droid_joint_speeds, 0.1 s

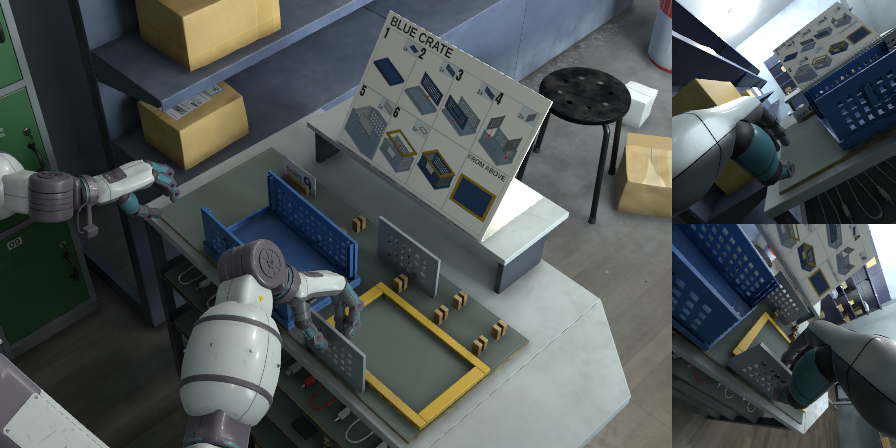R joints 44 44 -43 118 14 -84 31, 650 -237 109, 8 -34 -94, 98 19 1, 28, tips 21 34 153, 30 82 155, 6 82 155. L joints 7 49 -30 133 -28 -63 73, 532 253 91, 50 9 -86, -85 -14 -51, 27, tips 21 -34 153, 30 -82 154, 6 -82 155. Torso joints 522. Base. Camera 150 -1083 1361, 37 61 -70, 86 -52 0

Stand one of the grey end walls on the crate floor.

[0.00, 0.00, 0.00, 0.00, 0.00, 0.00, 0.00, 0.85, 0.000, 0.000, 0.000, 0.005, -0.017, -0.005, 0.000, 0.000, 0.000, 0.00, 0.00, 0.00, 0.00, 0.00, 0.00, 0.00, 0.76, 0.000, 0.000, 0.000, 0.000, 0.000, 0.000, 0.000, 0.000, 0.000, 0.000, 0.000, 0.000, 0.00]
